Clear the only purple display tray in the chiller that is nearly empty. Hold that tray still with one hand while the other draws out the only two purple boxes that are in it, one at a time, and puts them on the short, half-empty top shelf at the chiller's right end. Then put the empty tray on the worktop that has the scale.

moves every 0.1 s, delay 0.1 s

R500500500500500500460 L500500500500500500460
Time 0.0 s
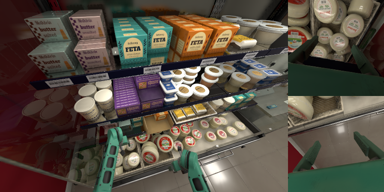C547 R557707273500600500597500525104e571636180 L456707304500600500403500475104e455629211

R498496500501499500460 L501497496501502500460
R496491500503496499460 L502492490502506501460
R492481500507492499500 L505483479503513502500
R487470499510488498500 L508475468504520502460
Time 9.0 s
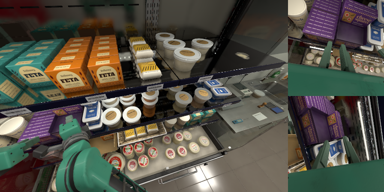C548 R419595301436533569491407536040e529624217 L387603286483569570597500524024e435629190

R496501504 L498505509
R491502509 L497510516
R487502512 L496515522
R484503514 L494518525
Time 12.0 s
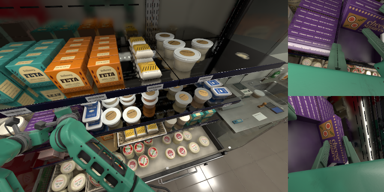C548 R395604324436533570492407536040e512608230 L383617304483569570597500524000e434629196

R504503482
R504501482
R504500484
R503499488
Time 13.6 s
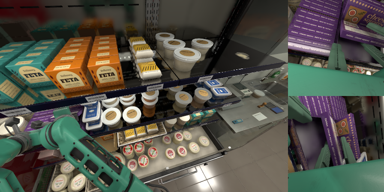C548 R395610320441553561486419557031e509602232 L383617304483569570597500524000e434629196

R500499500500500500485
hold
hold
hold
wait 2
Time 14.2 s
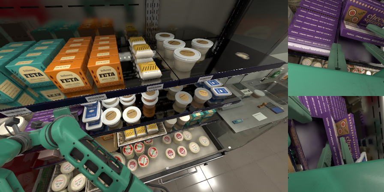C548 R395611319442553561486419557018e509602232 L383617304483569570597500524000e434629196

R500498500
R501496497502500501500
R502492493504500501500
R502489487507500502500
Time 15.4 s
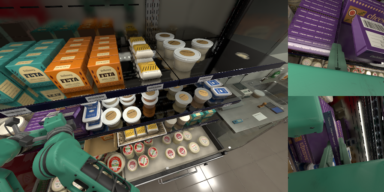C548 R404596310438528574493405530018e520618221 L383617304483569570597500524000e434629196

R542486495508501502500
R546489493506501501500
R549491491504503501500
R553494490502506500500
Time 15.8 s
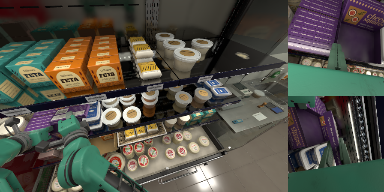C548 R424590307439517577495402518018e533627216 L383617304483569570597500524000e434629196

R556496490501509499500
R559498489500511498500
R559500488499512497500
R560499488498512498500
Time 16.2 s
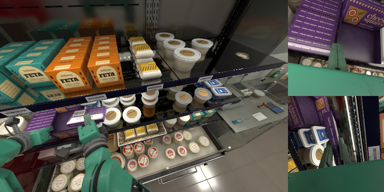C548 R444589303448517584496402518018e545632209 L383617304483569570597500524000e434629196

R560498491497512499500
R560496496496513502500
R561494501496513505500
R560493505495513507500
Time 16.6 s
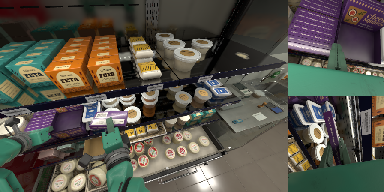C548 R468587299462521590500402522018e555634203 L383617304483569570597500524000e434629196

R561493507494513508500
R561493507494513509500
R562493507494513510500
R562493507494513510500
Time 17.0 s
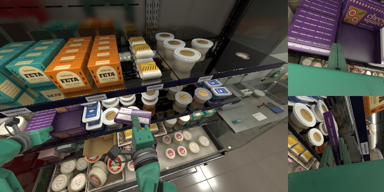C548 R492584301475524594515405528018e563635199 L383617304483569570597500524000e434629196

R561493507495514509500
R561494507495514509500
R561494507494513509500
R561493506494513509500
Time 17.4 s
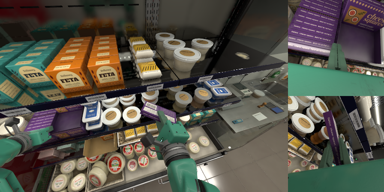C548 R517581303489528595532410530018e566634196 L383617304483569570597500524000e434629196

R560490506495513510500e500496501
R558487508496512511500e497494505
R556482510497512513500e494493514 Le501499499
R554477511498512515500e492492523 Le500501500
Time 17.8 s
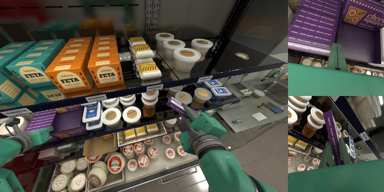C548 R546577307498533594549418530018e572633200 L388618303482569570597500525000e441630195

R551474511499511516500
R551472512499511517500
R551471512500511517500
R551471512500511516500
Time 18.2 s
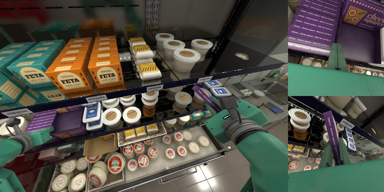C548 R569566313506536593573435521018e571629213 L388618303482569570597500525000e441630195

R551471511500512516500
R551471512500512517500
R551471512500511517500
R551472512500511516500
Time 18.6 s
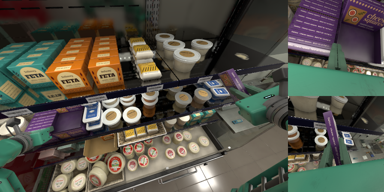C548 R590555317511538592588454509018e578620229 L388618303482569570597500525000e441630195

R548474517499510516500
R541478525498508515500
R536483535498505513500
R530486543497502512500
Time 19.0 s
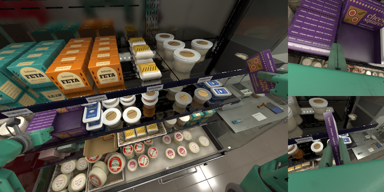C548 R605546325513543589596471500018e589608242 L388618303482569570597500525000e441630195

R526490548497501511500
R524490550497501510500
R523491551497500510500
R524490551497500511500
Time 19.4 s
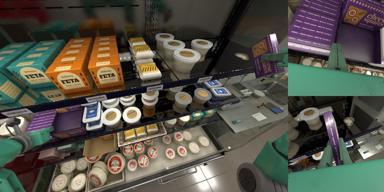C548 R616542344507549587599486499018e597595253 L388618303482569570597500525000e441630195

R520493548496499509500
R514498543494496507500
R506505537492492504500
R499512530491488501500
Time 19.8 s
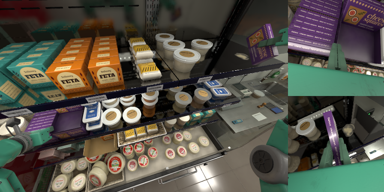C548 R624540364496557582600499505018e602580261 L388618303482569570597500525000e441630195

R493516524489486499500
R492517519489487498500
R493513514490490498500
R496511508493493499500
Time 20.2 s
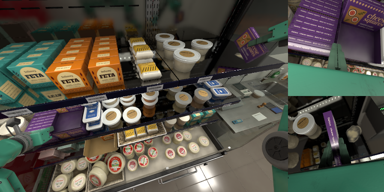C548 R621546371485568572598500521018e603569265 L388618303482569570597500525000e441630195

R498505504496497499500
R499503501
hold
R500500500500500500500
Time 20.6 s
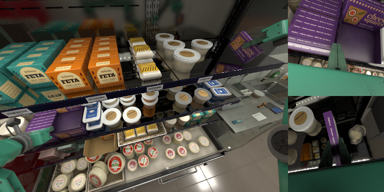C548 R621548373483572567597500525018e603566266 L388618303482569570597500525000e441630195

hold
hold
R500502500
R500504501499500500500
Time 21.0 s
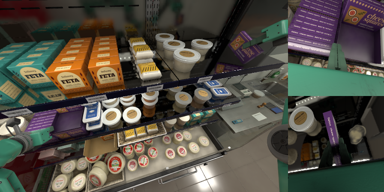C548 R621548373483572567597500525018e603566266 L388618303482569570597500525000e441630195

R500507502497500499500
R499507504496500499500
R498508506495500499500
R498509507494500499500
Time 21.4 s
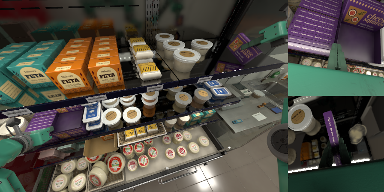C548 R620550374483575564597500525018e602564267 L388618303482569570597500525000e441630195

R498510507494500498500
R498510507495500499500
R499509506497500499500
R499508505498500500500
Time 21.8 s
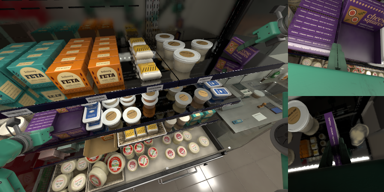C548 R620553376485580558597500525018e601559269 L388618303482569570597500525000e441630195

R500505503499500500500
hold
R500502500
hold
hold
R500500500
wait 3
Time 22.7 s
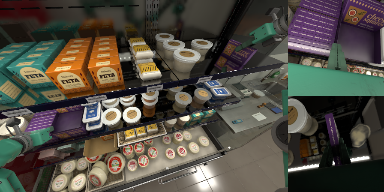C548 R619554377485581557597500525018e601558269 L388618303482569570597500525000e441630195

hold
hold
hold
hold
R500500500500500500516
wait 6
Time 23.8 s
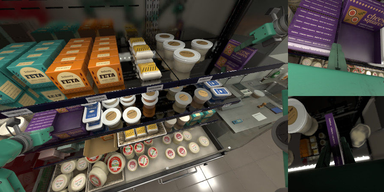C548 R619554377485581557597500525034e601558269 L388618303482569570597500525000e441630195

hold
hold
R500497498503500500500
R501493496506501501500
R503486491511503503500
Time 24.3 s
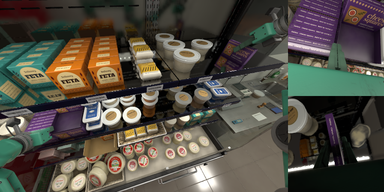C548 R619553377485579559597500525034e601561269 L388618303482569570597500525000e441630195

R504481487514504503500
R507482480515507503500
R508485475514511502500
R510490471512514501500
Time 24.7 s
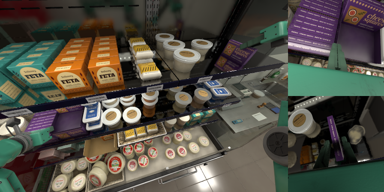C548 R622547371487566574598499517034e603575264 L388618303482569570597500525000e441630195

R510494468510515500506
R505499466509514499500
R497503465509510496500
R484510465507505490500
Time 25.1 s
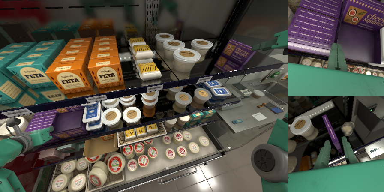C548 R624545357503555584600498497034e600591256 L388618303482569570597500525000e441630195

R474516464505500486500
R467520464504498484500
R465522465504496483500
R461522468503495482500
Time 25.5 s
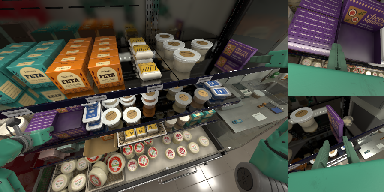C548 R614551343513546588598480496040e590608245 L388618303482569570597500525000e441630195

R458522472502493482500
R455521480502491483500
R451522485501489483500
R449523488500488484500
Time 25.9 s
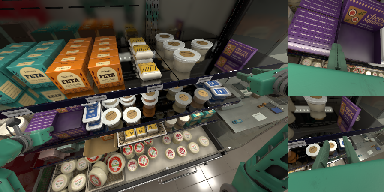C548 R595560332514538592589454506040e579621232 L388618303482569570597500525000e441630195

R449523489500488484500
R449523489501488484500
R449523488501488484500
R448522488501488484500
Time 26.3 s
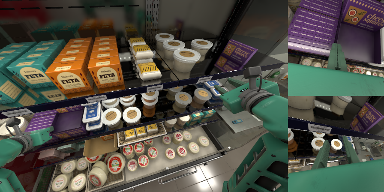C548 R577568327508535593576438517040e572629219 L388618303482569570597500525000e441630195

R449521488500488484500
R448522488500488483500
R448522488501488483500
R448522488501488484500
